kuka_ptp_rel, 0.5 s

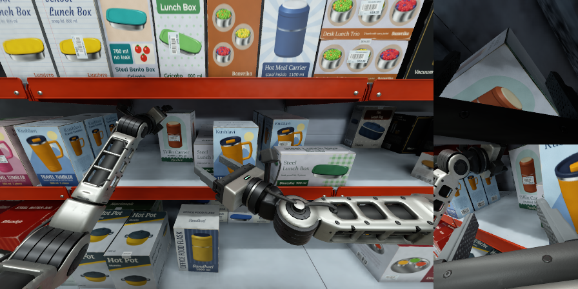R joints 87 44 -97 128 -23 -42 -74, 473 13 1185, 72 69 12, 69 -72 0, 75. L joints 63 15 -19 76 6 -47 -120, 741 235 1260, 100 1 -3, 2 -77 64, 110. Torso joints 451. Camera 133 0 1365, 94 0 -34, 0 -100 0

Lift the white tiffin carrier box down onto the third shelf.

R: PTP_REL {A1 -0.19, A2 -0.06, A3 -0.04, A4 0.00, A5 -0.23, A6 -0.09, A7 0.00}
L: PTP_REL {A1 14.87, A2 -7.49, A3 -1.67, A4 -34.88, A5 0.42, A6 18.54, A7 -3.37}
SET_torso({t1 1.2})
